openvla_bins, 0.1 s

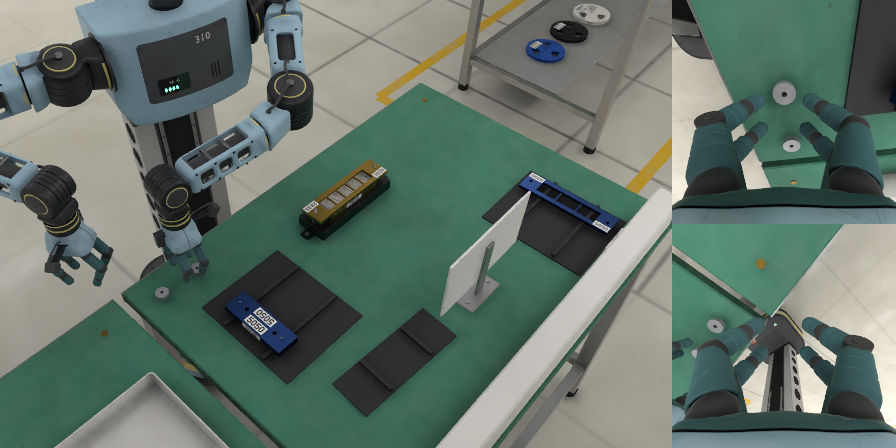R -482 93 1278, 0 67 74, -100 -4 4, 37, tips 19 -27 131, 19 26 131, -19 26 131, -19 -27 131. L -306 83 1369, 0 68 74, 61 59 -53, 38, tips 19 27 131, 19 -27 131, -19 -27 131, -19 27 131. Base. Camera 1108, 0 -67 -74

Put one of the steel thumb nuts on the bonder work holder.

128 128 128 128 128 128 86 128 128 128 128 128 128 128 128 128 128 128 128 128 132 131 128 128 128 86 128 128 128 128 128 128 128 128 128 128 128 128 128 128 128
